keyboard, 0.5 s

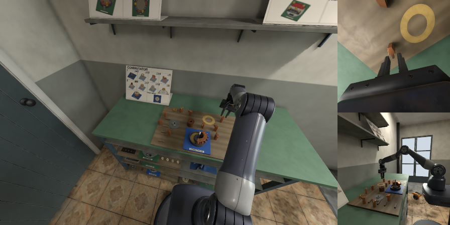R 417 622 574, 0 100 0, -84 0 55, 22. Base. Camera 690, 0 72 70, 100 0 0

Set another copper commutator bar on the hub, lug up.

> f8 x22
